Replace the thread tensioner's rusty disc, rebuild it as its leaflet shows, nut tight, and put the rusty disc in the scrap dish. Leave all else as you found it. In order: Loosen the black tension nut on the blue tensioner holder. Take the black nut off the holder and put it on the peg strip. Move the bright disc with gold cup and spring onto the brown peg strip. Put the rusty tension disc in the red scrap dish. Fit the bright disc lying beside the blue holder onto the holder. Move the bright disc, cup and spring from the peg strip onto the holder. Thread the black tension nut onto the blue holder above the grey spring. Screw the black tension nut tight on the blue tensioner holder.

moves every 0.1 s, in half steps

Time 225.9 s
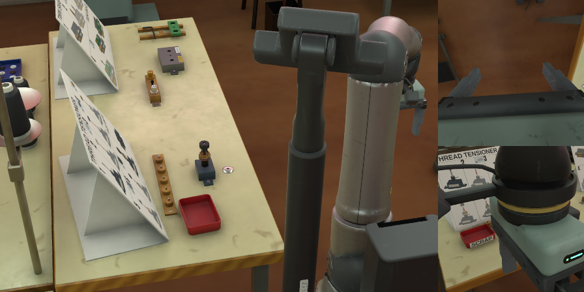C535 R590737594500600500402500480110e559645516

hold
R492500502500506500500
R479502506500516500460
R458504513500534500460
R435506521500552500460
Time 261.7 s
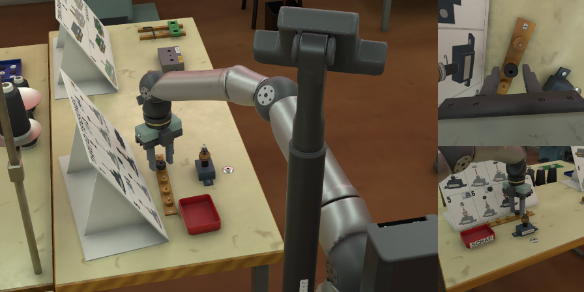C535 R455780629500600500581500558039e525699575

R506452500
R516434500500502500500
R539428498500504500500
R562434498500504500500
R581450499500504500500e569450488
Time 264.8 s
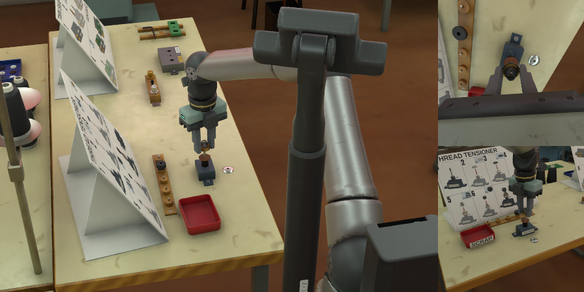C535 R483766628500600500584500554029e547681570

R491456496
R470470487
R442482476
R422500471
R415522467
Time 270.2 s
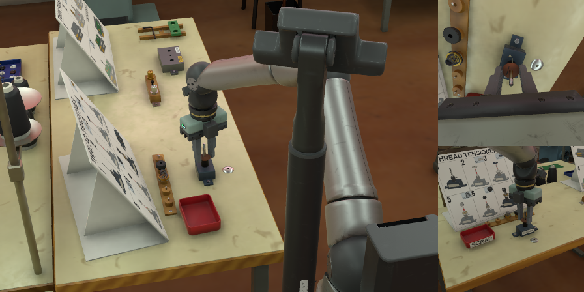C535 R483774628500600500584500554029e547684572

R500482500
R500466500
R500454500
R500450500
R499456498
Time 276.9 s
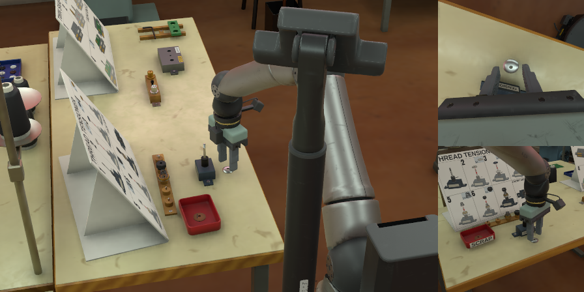C535 R498784632500600500555500417039e543679568

R500526500
R500518500
R500508500
hold
hold
R500502500500500500461
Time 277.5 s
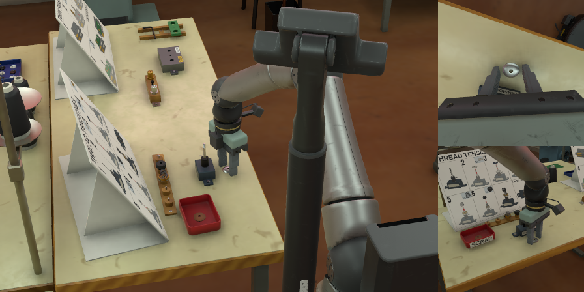C535 R498787632500600500555500417039e543681569

hold
hold
hold
R499496498
R499484498
R500464500500494500500
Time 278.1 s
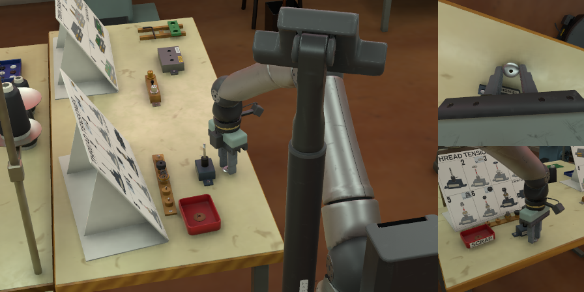C535 R498786632500600500555500417029e543680568

R500450500500486500500
R498444501500478500500
R493440498500472500500
R487440497500468500500
R478442495500464500500
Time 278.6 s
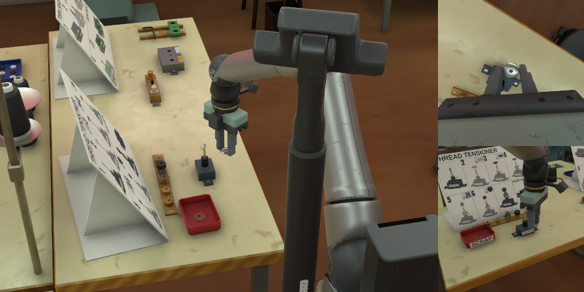C535 R496770631500600500573500431029e546675564

R471450493500464500500
R461456492500466500500
R454470489500468500500
R453488488500470500500
R464502491500476500500
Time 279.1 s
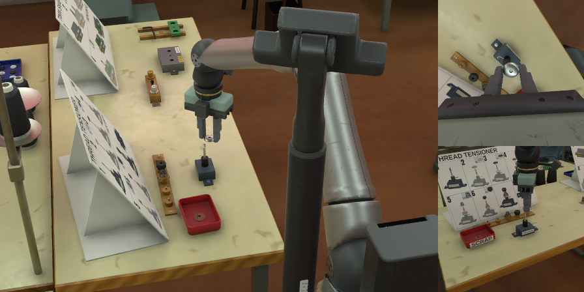C535 R486760629500600500591500459029e542674563

R482512496500488500500
R496512499
R500506500
R500500500500500500500
R500500500
hold
R500502500
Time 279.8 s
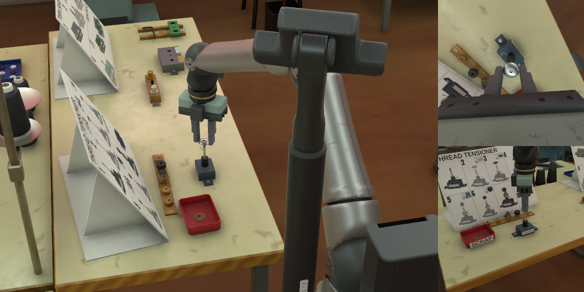C535 R483762628500600500593500464029e541676564

R500504500
R500508500
R500510500
R500516500
R500526500
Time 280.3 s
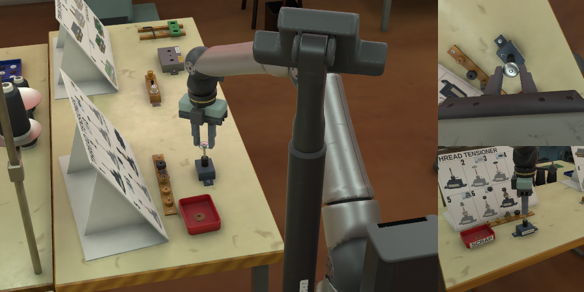C535 R483765628500600500593500464029e541676565

R500532500
R500534500
R502532499
R500526500
R500514500
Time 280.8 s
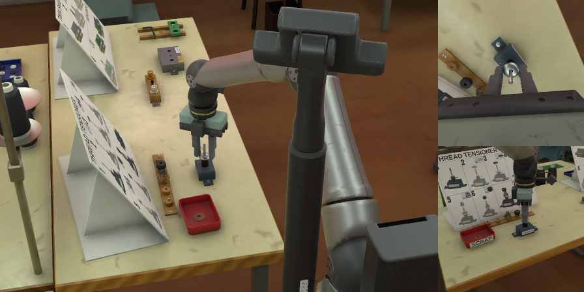C535 R483774628500600500593500464029e540679567

R500506500
hold
hold
hold
R500500500500500500510
hold
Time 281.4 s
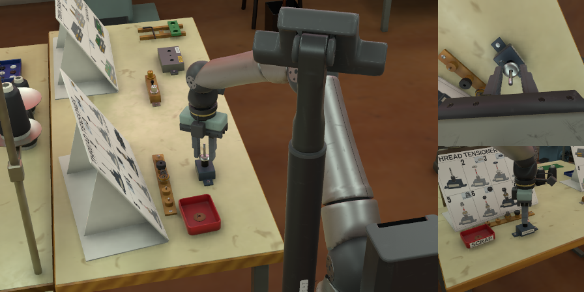C535 R483774628500600500593500464039e540680567

hold
hold
R500492500
R500482500
R500466500
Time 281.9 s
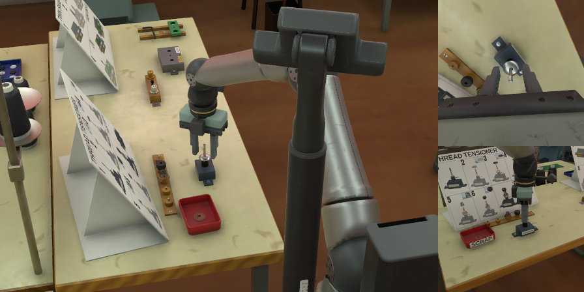C535 R483771628500600500593500464039e541679567

R500448500
R498442499500496500500
R491454496500492500500
R475468492500484500500
R454482481500474500500
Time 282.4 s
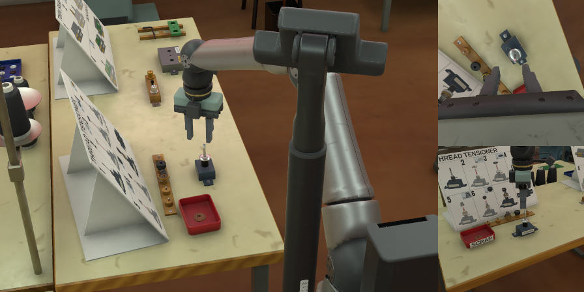C535 R479759627500600500596500473039e540675564

R440496475500470500500
R433506474500468500500
R436518476500466500500
R440532477500466500500
R449542478500466500500
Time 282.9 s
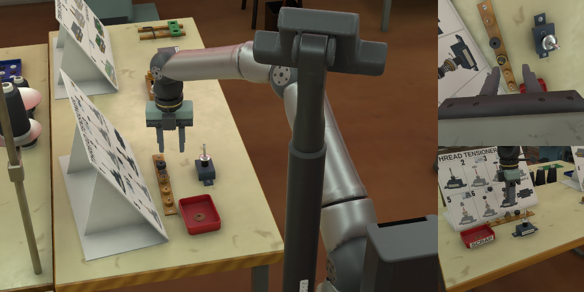C535 R462764619500600500600500505039e532680565

R461554485500468500500
R475552492500474500500
R489542497500480500500
R497526497500488500500
hold
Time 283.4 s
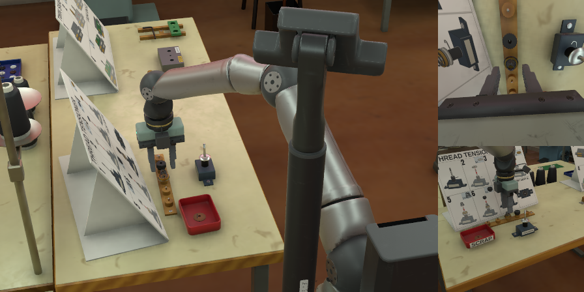C535 R457775618500600500597500524039e527686568

R500502500
hold
hold
R500512500
R500524500
R501532502
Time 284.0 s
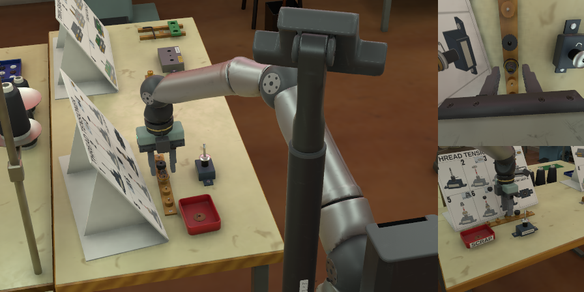C535 R457778618500600500597500524039e527688569

R501530502
R502522499
R500514500
hold
hold
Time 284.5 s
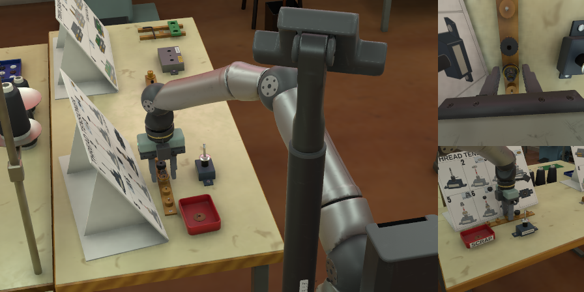C535 R458783618500600500597500524039e526690570

R500498500501500502461
hold
hold
hold
R500498500
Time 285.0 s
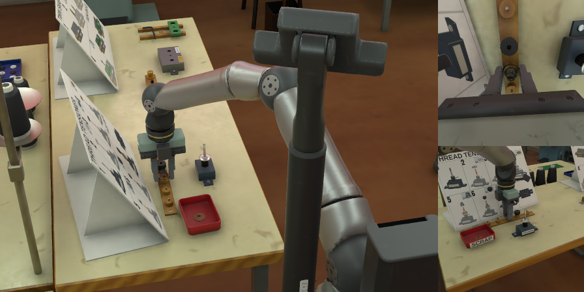C535 R458783618500600500597500524028e527690570

R500488500
R500474500
R502460499
R502450499
R511436503
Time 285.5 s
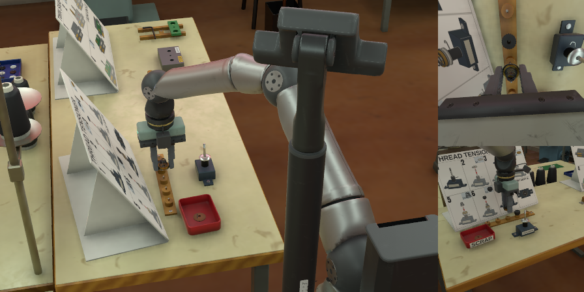C535 R458772618499600500597501524028e528686568

R525430510
R548434518
R569446527
R581468532
R581488532
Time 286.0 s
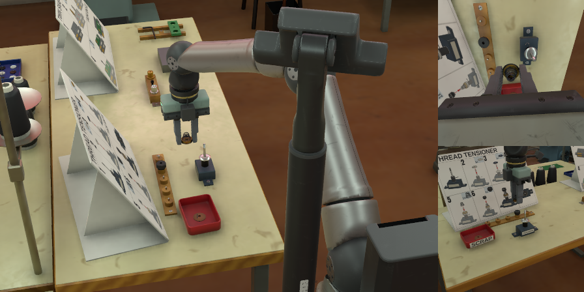C535 R475759625499600500597501524028e539678566

R565504526
R546514517
R523518508499500498500
R509516502
R500510500
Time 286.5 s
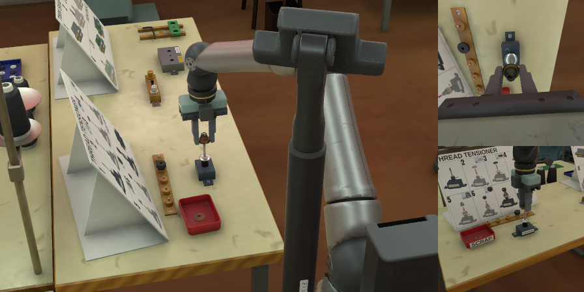C535 R483762628500600500597500524028e545678567

hold
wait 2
R500502500
R501506502
R501510502
R500514500
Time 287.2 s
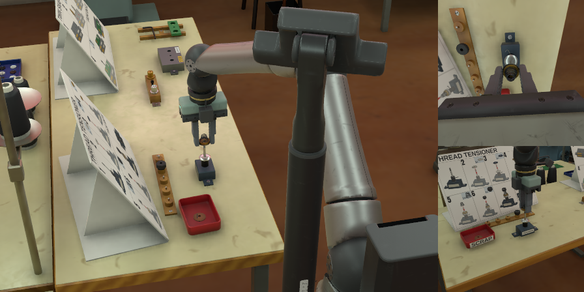C535 R483763628500600500597500524028e544678567

R499518498
R500522500
R501526502
R500528500
R500526500
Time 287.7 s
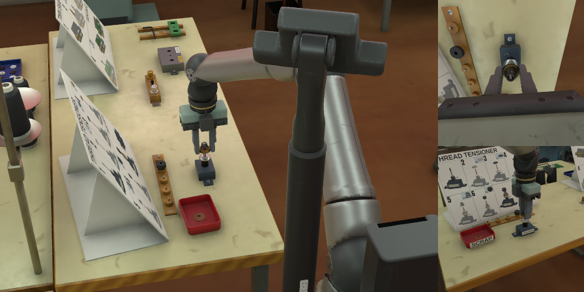C535 R483770628500600500597500524028e544681569

R500522500e504510509
R500512500
hold
hold
hold
R500500500500500500511
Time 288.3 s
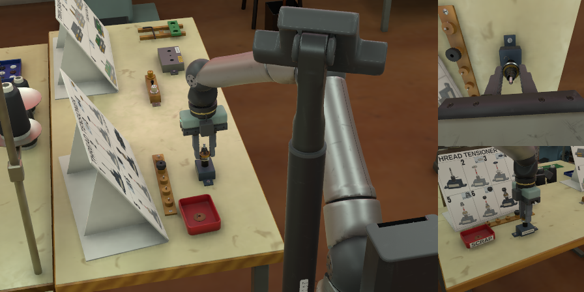C535 R483773628500600500597500524028e544682570

hold
hold
hold
R500498500
R500488500
R500472500
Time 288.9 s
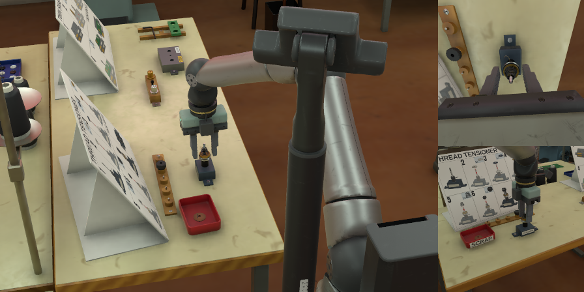C535 R483772628500600500597500524039e545681570

R500456500
R498446499
R487450499
R473464501
R445484502
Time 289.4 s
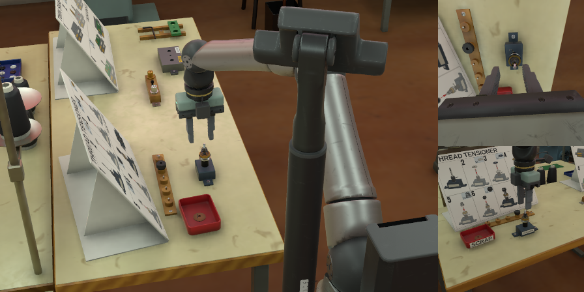C535 R480759628500600500597500524039e543678567

R420498502
R409520501
R413540500
R432556501
R455564502
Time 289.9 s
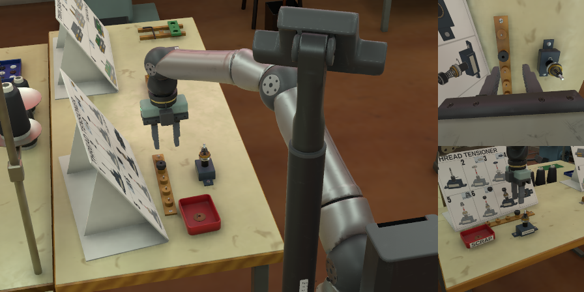C535 R458767628500600499597500524039e526691571

R478554502
R490538501
R498520501
hold
hold
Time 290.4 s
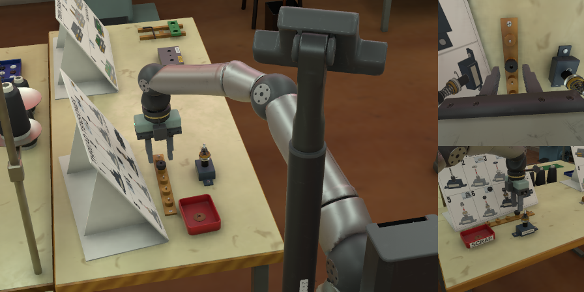C535 R455776629500600500597500524039e523696572

hold
R502508499
R502516499
R500520500
R500520500
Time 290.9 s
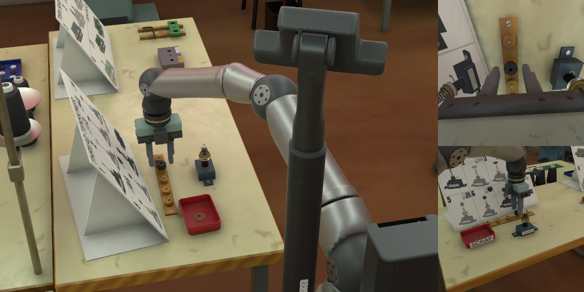C535 R455779629500600500597500524039e523697573

R500516500
R501510502
R500504500
hold
hold
R500500500500500500461
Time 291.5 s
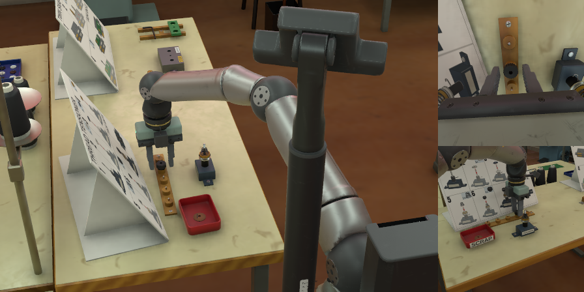C535 R455781629500600500597500524039e523698573

hold
hold
hold
R500498500
R500486500
R502468499500498500500
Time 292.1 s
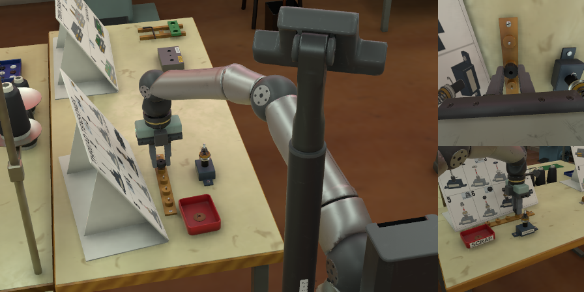C535 R455779629500600500597500524024e523698573

R508444500500490500500
R516426500500480500500
R541420499500474500500
R565426497500472500500
R586444498500470500500
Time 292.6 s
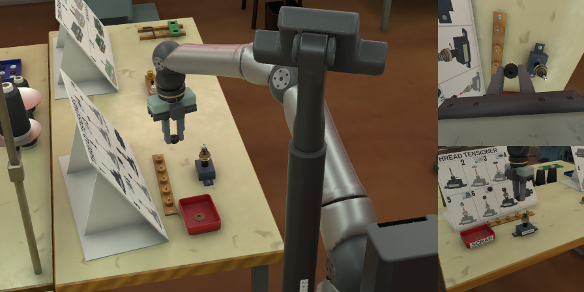C535 R467759629500600501590500544024e532686570

R592470496498472501500
R582496497498478501500
R560512499499482498500
R531516500499488498500
R510516499
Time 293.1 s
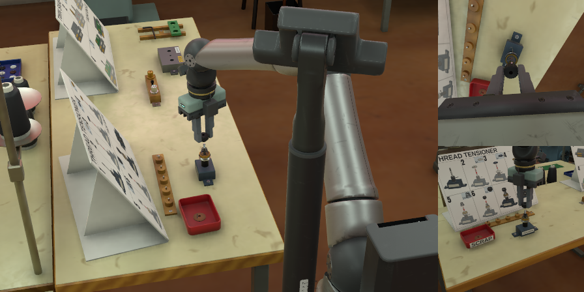C535 R483760628500600500580500559024e546678568

R502510499
hold
hold
R500504500
R500506500
R500510500e506508507
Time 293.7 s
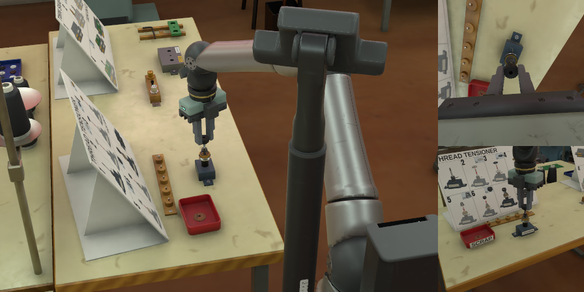C535 R483761628500600500581500559024e547679568

R500512500
R502514499
R500514500
R501510502
R500504500
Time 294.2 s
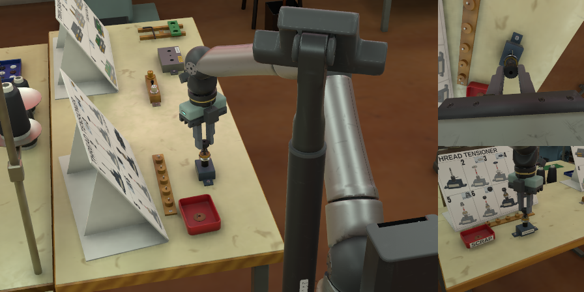C535 R483764628500600500581500559024e547680569

hold
hold
R500502500500546500500
R500502500500592500500
R500502500500606500500
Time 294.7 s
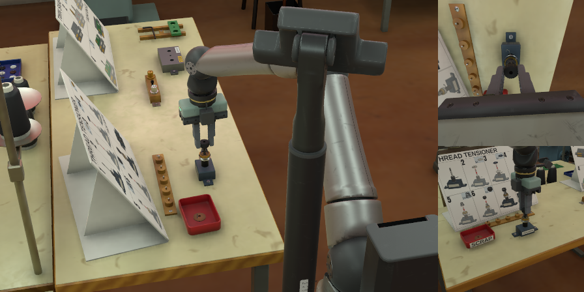C535 R483764628500600500598500518024e545679568

R500502500500606500500
R500502500500606500500
R500502500500608500500
R500502500500606500500
R500502500500606500500
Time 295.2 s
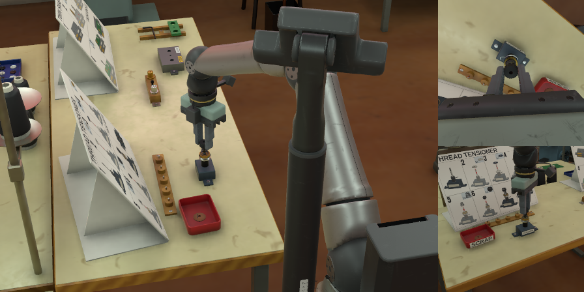C535 R483764628500600500566500425024e539675563

R500502500500606500500
R502502499500606500500
R502502499500608500500
R502502499499608498500
R502502499499606498500
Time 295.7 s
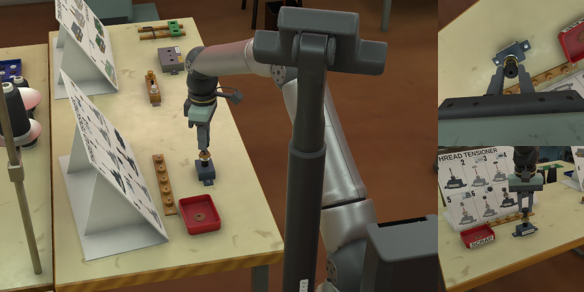C535 R483765628500600500468500405024e532673559

R502502499500606500500
R502502499500606500500
R501502498499606498500
R501502498499606498500
R501502498500606500500
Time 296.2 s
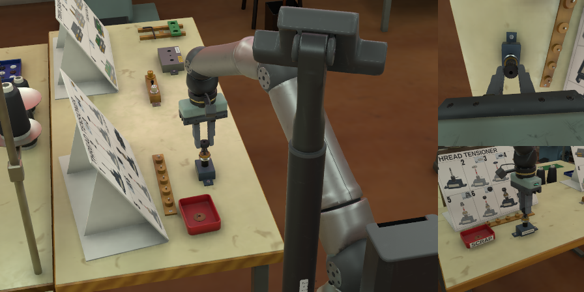C535 R483765628500600500402500478024e525672555

R501502498500608500500
R499502498498606501500
R499502498498606501500
R499502498500606500500
R499502498500606500500
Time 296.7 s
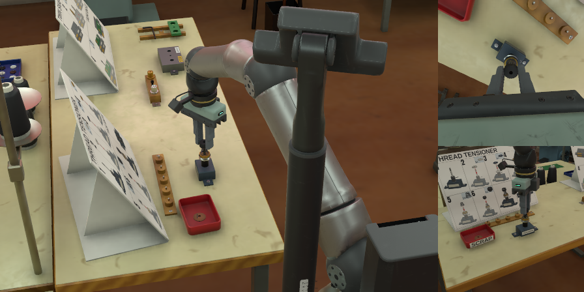C535 R483765628500600500432500573024e518672552

R499502498500606500500
R499502498500608500500
R499502498500606500500
R499502498500606500500
R500502500500608500500
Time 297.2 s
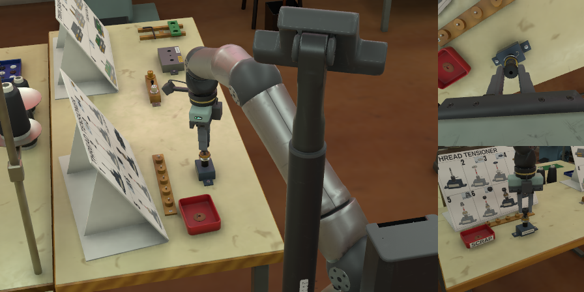C535 R484765628500600500528500596024e511674548

R500502500500606500500
R500502500500604500500
R500502500500594500500
R500502500500582500500
R500502500500566500500e472516489
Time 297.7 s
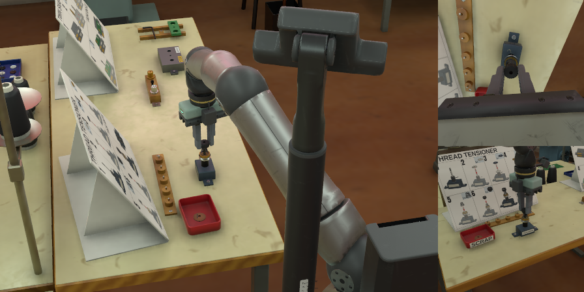C535 R483765628500600500593500538024e505676545

R500502500500536500500
hold
hold
R500502500500500500510
hold
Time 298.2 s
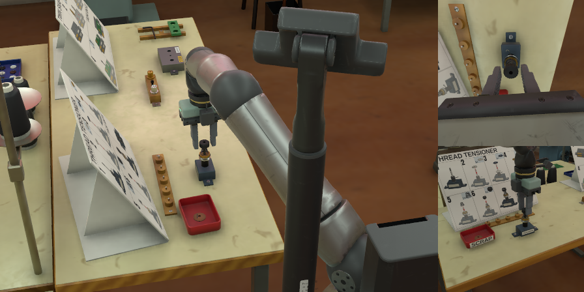C535 R483765628500600500596500528033e502678544

R500500500500498500500
R500500500500466500500
R501500502500422500500
R501498502500400500500
R500498500500394500500
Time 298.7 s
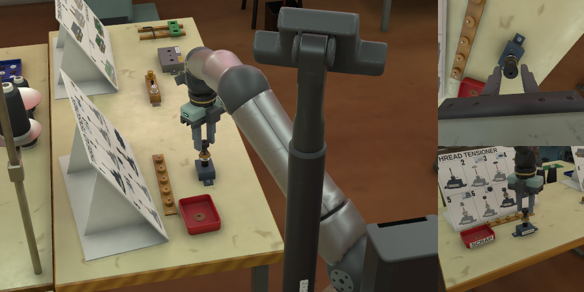C535 R483765628500600500563500577034e506676546

R500500500500392500500
R500500500500392500500
R500498500500394500500
R500498500500394500500
R500500500500394500500
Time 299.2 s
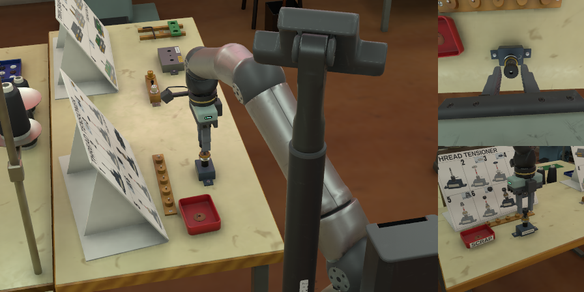C535 R483765628500600500465500594034e513673549

R500500500500394500500
R500500500498394501500
R500500500498394501500
R500500500500394500500
R500500500500392500500
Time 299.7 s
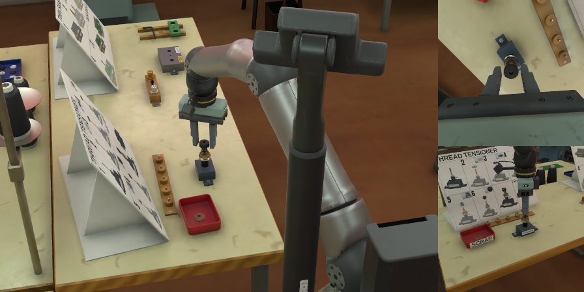C535 R483765628500600500402500518034e520672552

R500500500500392500500
R500500500500394500500
R500500500500394500500
R500500500500394500500
R500500500500394500500
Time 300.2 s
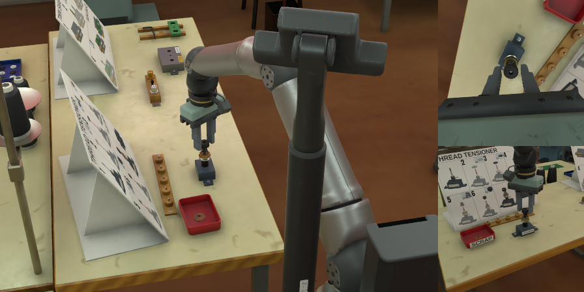C535 R483765628500600500435500424034e527672556

R500500500500394500500
R500502500500394500500
R500500500500394500500
R500500500500394500500
R500500500500394500500
